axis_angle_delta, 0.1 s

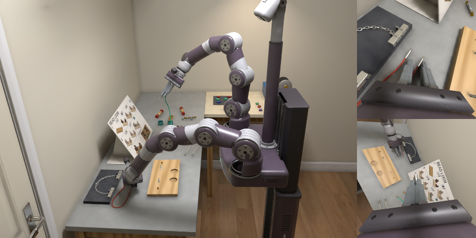R 433 -301 410, 60 29 -75, 80 -26 54, 3. L 597 -61 18, 22 -65 -73, -95 -32 1, 23. Base. Camera 226 1294 1021, 8 -90 -43, -100 -7 -4

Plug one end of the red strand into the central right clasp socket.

right position: 0.1 0.0 0.0; gripper: 0.0
left position: -0.1 -0.1 -0.4; rotation: 0.18 0.97 -0.18 0.2; gripper: 0.5
base: 0.0 0.0 0.0
